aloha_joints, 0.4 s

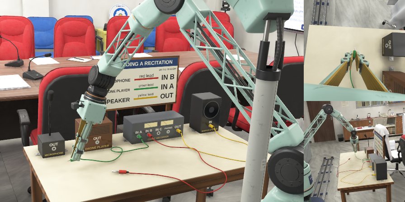R joints -27 41 99 30 33 -83, 744 464 68, 1 31 -95, 100 -7 -1, 10. Torso joints 21. Base. Camera -739 888 780, 85 -44 -29, -44 -90 5
[-0.468, 0.723, 1.737, 0.516, 0.584, -1.446, 0.06, 0.021, 0.000, 0.000, 0.000]

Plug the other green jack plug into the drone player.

[-0.461, 0.693, 1.791, 0.433, 0.476, -1.092, 0.00, 0.021, 0.000, 0.000, 0.000]
